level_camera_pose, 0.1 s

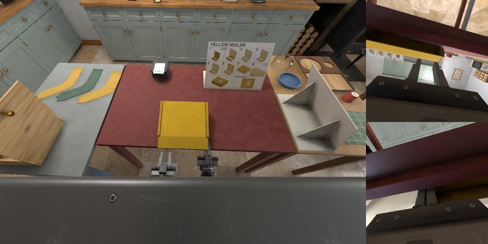R 138 737 280, 4 -18 98, -100 0 4, 2. L -89 695 204, 2 25 97, -100 0 2, 31. Base. Head 0 60. Camera 755, 0 87 50, 100 0 0
R535684320504482598400500504002 L478674301502525597400500502031 B500500500 E500500

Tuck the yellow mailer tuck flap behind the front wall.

R535685320504483598400500504004 L483671303503537593400500503034
